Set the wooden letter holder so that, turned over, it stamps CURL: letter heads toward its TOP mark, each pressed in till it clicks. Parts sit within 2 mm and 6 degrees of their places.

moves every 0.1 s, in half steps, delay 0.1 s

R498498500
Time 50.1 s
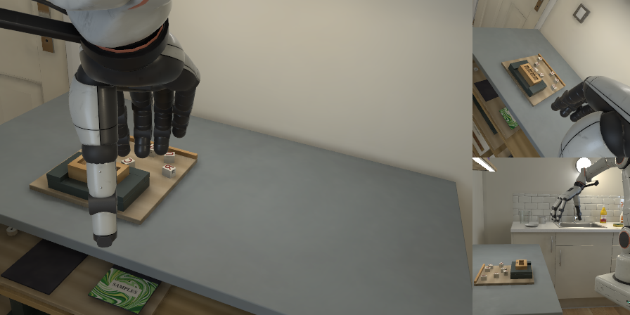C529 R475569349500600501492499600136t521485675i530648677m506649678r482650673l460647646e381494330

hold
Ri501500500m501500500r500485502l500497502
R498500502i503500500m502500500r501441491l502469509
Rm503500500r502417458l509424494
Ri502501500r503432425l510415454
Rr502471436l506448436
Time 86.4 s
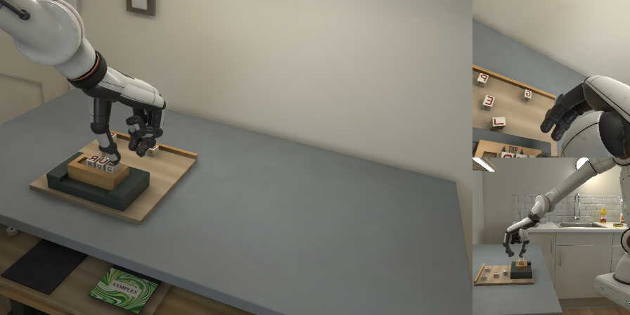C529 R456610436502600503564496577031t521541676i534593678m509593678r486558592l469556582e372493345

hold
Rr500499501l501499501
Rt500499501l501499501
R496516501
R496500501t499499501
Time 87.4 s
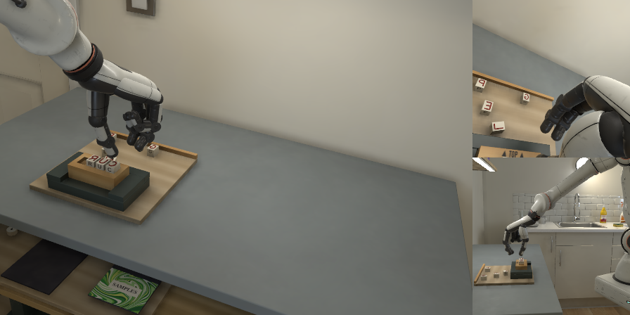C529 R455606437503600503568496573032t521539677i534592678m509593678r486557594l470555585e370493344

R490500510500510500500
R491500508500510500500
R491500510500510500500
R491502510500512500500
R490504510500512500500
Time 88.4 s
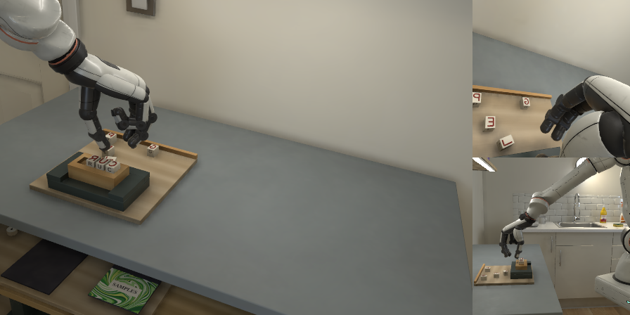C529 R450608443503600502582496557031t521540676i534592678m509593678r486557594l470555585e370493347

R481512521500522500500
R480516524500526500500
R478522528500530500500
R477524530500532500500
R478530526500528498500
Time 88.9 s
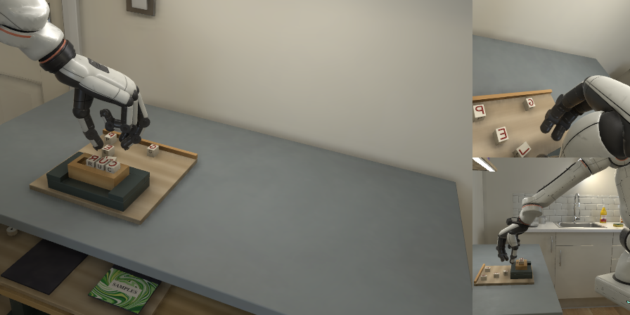C529 R445613450503600502594496535031t521540676i534592678m509593678r486557594l470555585e371495354

R483530519500520498500
R490518510500510500500
hold
R500498498
hold
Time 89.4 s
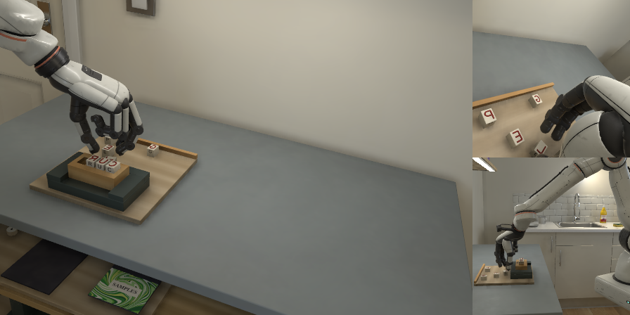C529 R442618453504600501597496522031t521540676i534592678m509593678r486557594l470555585e372497362

hold
hold
R502504502
R503512506
R503514506
R500512502
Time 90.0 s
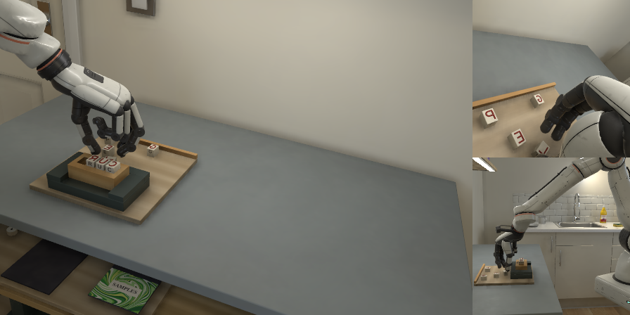C529 R442620454504600501597496523031t521540676i534592678m509593678r486557594l470555585e373498364

R500512498
R498518498
R500516498
R500510498t500502500i500498500m500498500
R500506498t500504500i500496500m500496500
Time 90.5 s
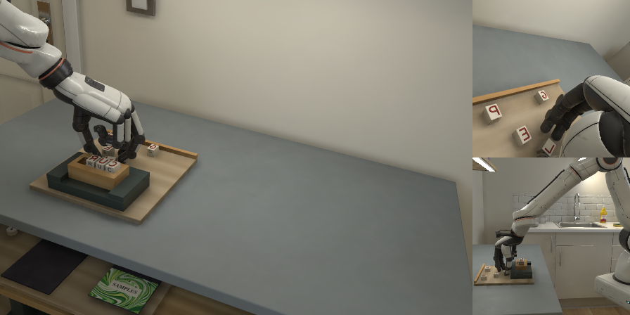C529 R443624454504600501597496523031t521540676i534592678m509593678r486557594l470555585e374499366

Rm500496500
Rt500504500i500496500m500496500
Rt500503500i500496500m500496500
Rt500503500i500496500m500496500
Rt500500501m501500500
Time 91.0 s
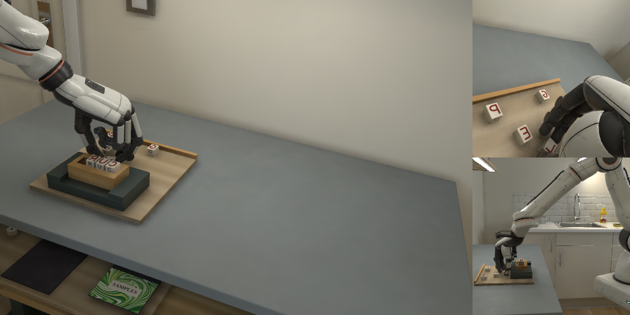C529 R443625454504600501597496522019t521545676i534585678m509586678r486557594l470555585e375499367

R500496498500498500500t500502499i499500500m500499499l500500499
R497474496500494500500t500506498i499499499m500497498r500501497l500501497
R497450492500488500500t501509497i499498499m499495498r500500496l501501496
R494444487500476500500r500500496l501501496
R493450481500466502500i500498500r500500496l501501496
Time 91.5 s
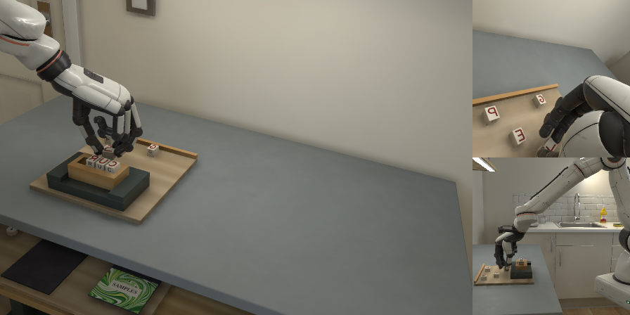C529 R442618454504600501595496530016t522548676i533583677m509586677r486557590l470556581e373497362

R492460479500464502500t499506499m500495498r500500496l501501497
R493468481500464502500r500501496l500501497
R493478483500468502500m500494498r500501496l500501497
R493484485500472502500
R494490487500476500500t499507498i500499500m500493498r500501496l500501497
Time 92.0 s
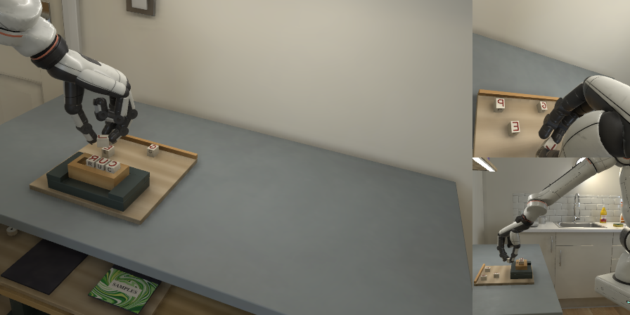C529 R440609449503600502581496559014t523548676i533582677m509587678r486558584l470558576e368493349

R496490490500480500500
R496492489500482502500
R496492490500484502500r499502498l500501499
R496494490500484502500
R495496493500484500500
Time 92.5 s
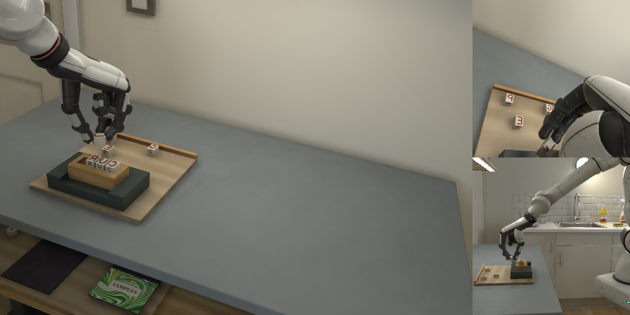C529 R439607446502600503568497573014t523548676i533581677m509586678r486560580l469560573e367492344

R497496492500486500500
R497494492500486502500
R496496490500486502500
R496496490500486500500
R496496490500484500500
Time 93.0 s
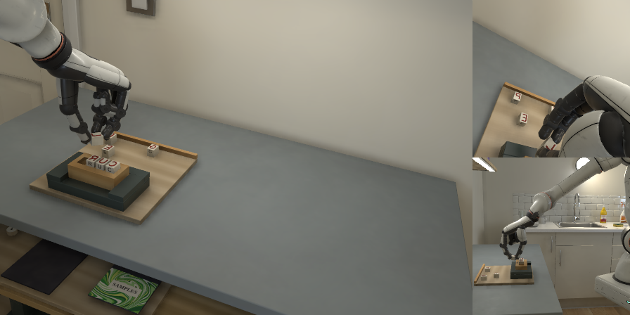C529 R438606444502600503557497582014t523548676i533581677m509586678r486560580l469560573e366492342

R495496493500482500500
R494498491498482500500
R496496490498482500500
R496496489500480502500
R494496487500476502500t498507498m500493497r500501499
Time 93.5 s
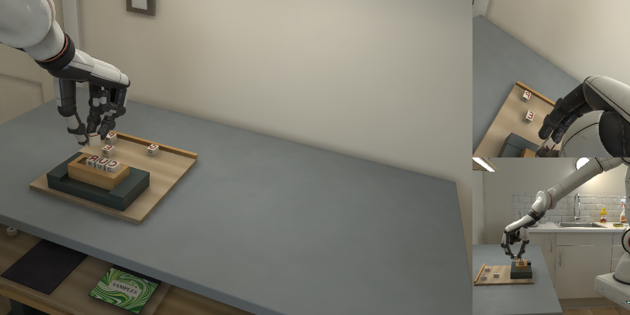C529 R437605442502600502542497591014t523548676i533581677m509586678r486560580l469560573e366492341

R494498487500472502500
R493500485500470500500
R493502483500466500500
R493502483498464502500
R493508483498466502500
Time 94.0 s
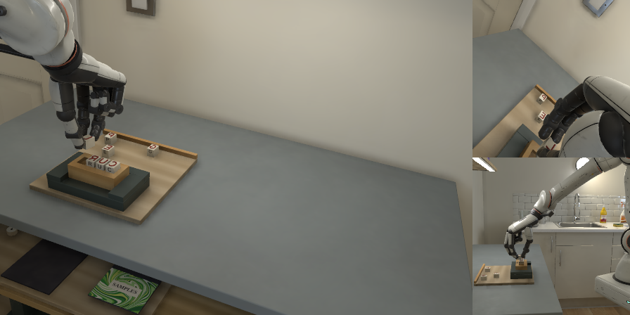C529 R435605438501600503514497599014t522548676i533581677m509586678r486561579l469560572e368492341

R493514483500470502500
R496512490500482502500
hold
hold
R500498498
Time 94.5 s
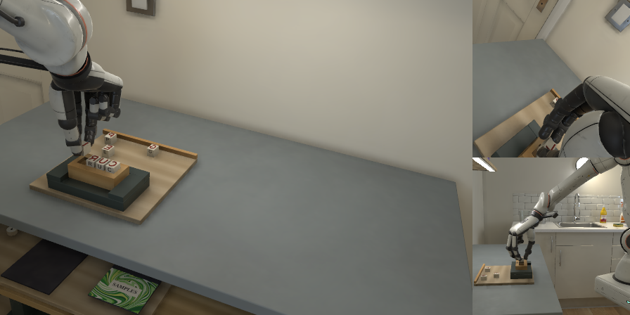C529 R434607436500600503496497600014t522548676i533581677m509586678r486561579l469560572e372493344

hold
hold
R500500498
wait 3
R498508498499502496500
R498516498499506494500
R498516498
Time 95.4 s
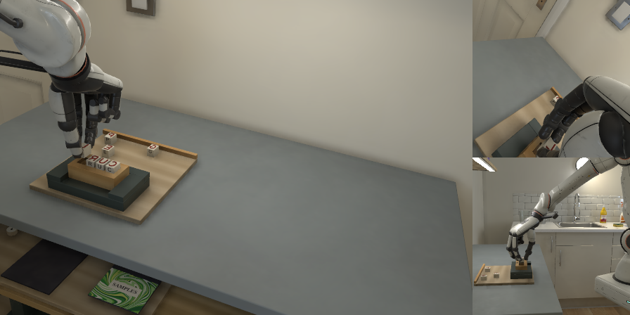C529 R434609435501600502498498600014t522548676i533581677m509587678r486561579l469560572e371493344

R498512498
R498510500
R500508500
R500508500
R500506500
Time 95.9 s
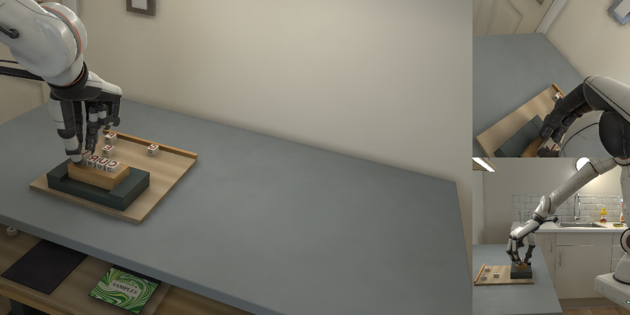C529 R434612435502600502499498600014t522548676i533581677m509587678r486561579l469560572e372493344

R498504498
hold
hold
Rt498505499m499494498
R500496500t499502500m500498499
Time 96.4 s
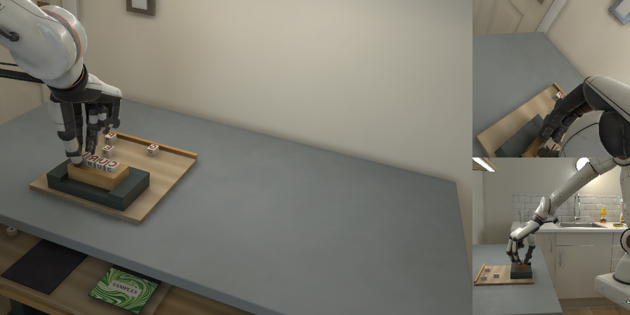C529 R434613435502600502499498600014t522548676i533581677m509587678r486561579l469560572e372493345

Rt500499500i500501500m500501500
R500496498i500502500m500502500
R500488498502500502500t500498499i500503500m500502500
R500478500505500503500t500498500i500503500m500502500
R501476508t500495500i500507500m500504499r500499502l500499502
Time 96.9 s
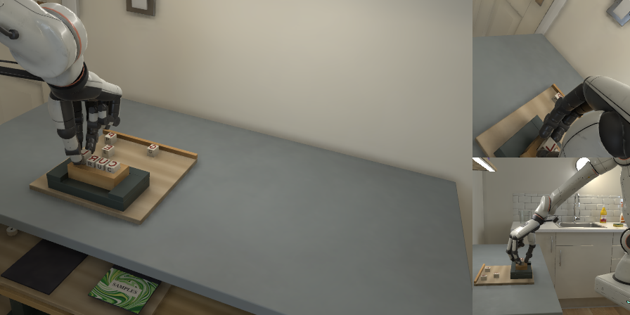C529 R434610435501600504499496600020t522545676i533584677m509590678r486561579l469560572e372493344

R505482517i500508501m500504500l500500504
R507490529500500502500t500496500m500502500r500497508l500498505
R508498535i501503501r500498506l501497508
R504506526l502496505
R502512510i500501500r500500503l501499503
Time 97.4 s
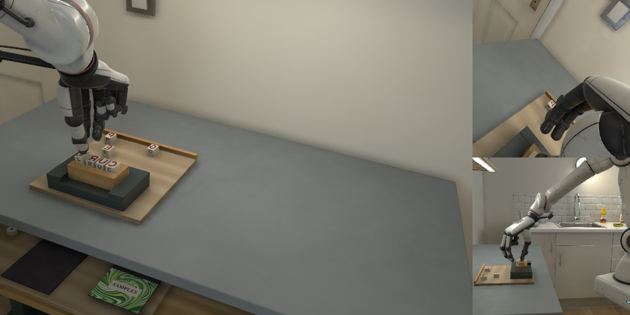C529 R436608443500600504499496600031t521540676i534592678m509593678r486558587l469556581e375494347

R500518500t500500501i500501500r500500503l501500503
R500518500r500500503
R498520498r500500503
Rr500500503
Rt498499501l500499501
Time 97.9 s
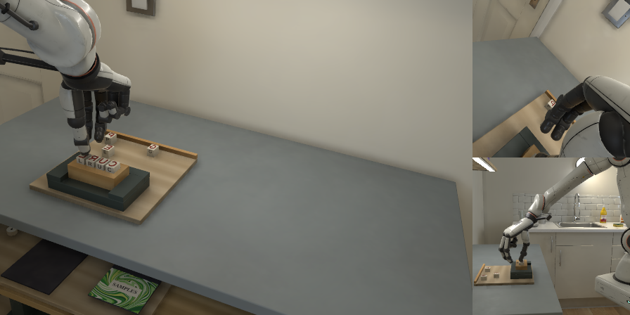C529 R436610443500600504499496600030t522541676i534593678m509593678r486558592l470556584e376494348

Rt498498501r500500502
R498516500t498495501i500503500m500503500
R498502500t498490500i500506500m500506500
R498482498t498489500
R500454490507500495500t499490500
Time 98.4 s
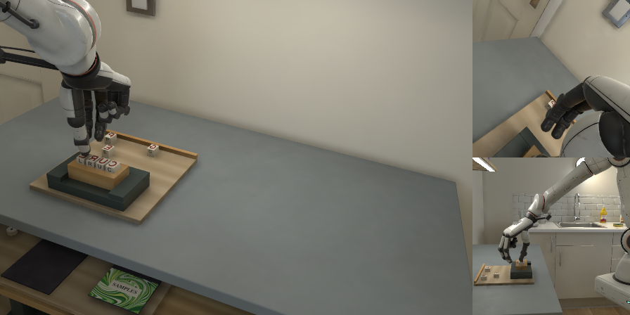C529 R436609443499600503499497600040t521536677i534597678m509597678r486557594l469555585e376494348

R501432480510500490500t501499500
R500434462517500483500t501503500
R500446451523500478500
R499458449523500478500
R500470453521500480500
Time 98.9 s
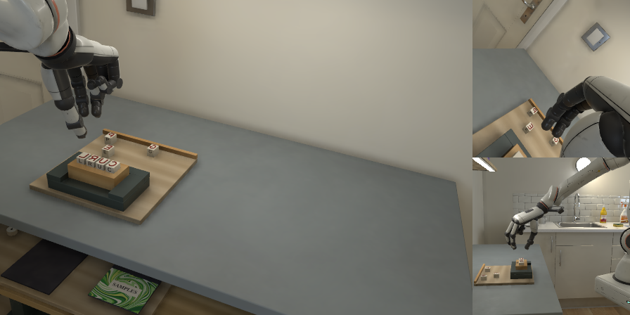C529 R437592434516596521497479598044t521533677i534599678m509599678r486557594l469555585e358491333

R501480457519500481500
R502486463517500483500
R502494477509500490500
hold
R500502500
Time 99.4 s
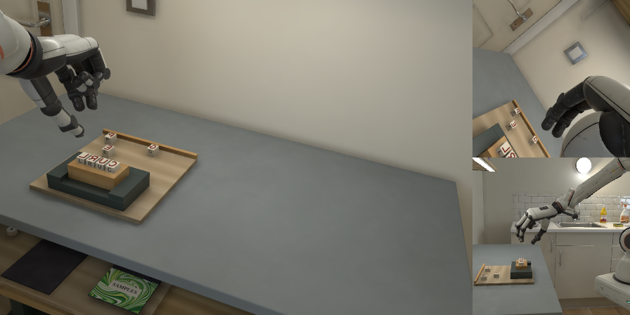C529 R438588427528590533494467594044t521534677i534599678m509599678r486557594l469555585e349492327

hold
R500500500500500500500
R500500500
hold
hold
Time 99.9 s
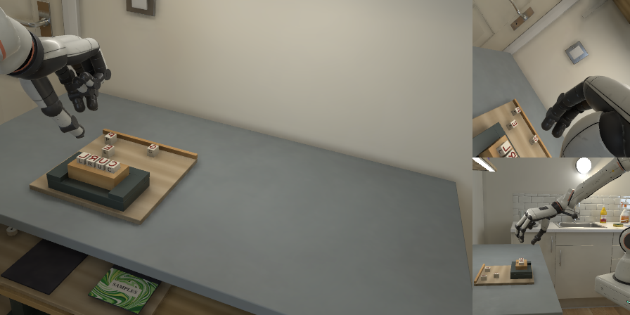C529 R438588427528590532494468595044t521534677i534599678m509599678r486557594l469555585e349492327

hold
hold
hold
hold
hold
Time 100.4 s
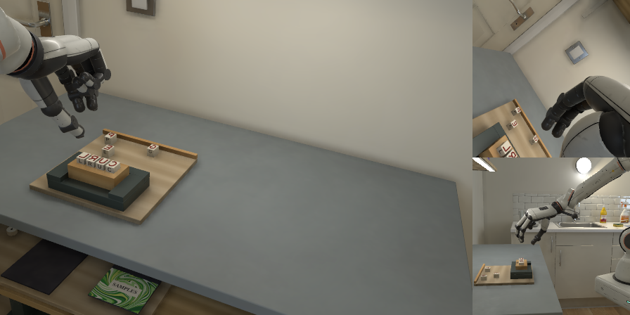C529 R438589427528590532494468595044t521534677i534599678m509599678r486557594l469555585e349492327

hold
hold
hold
hold
hold
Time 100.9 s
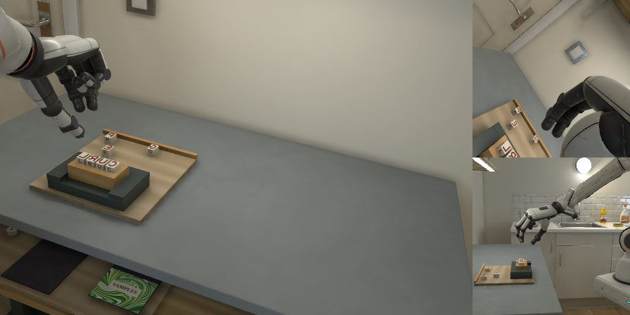C529 R438589427528590532494468595044t521534677i534599678m509599678r486557594l469555585e349492327

done
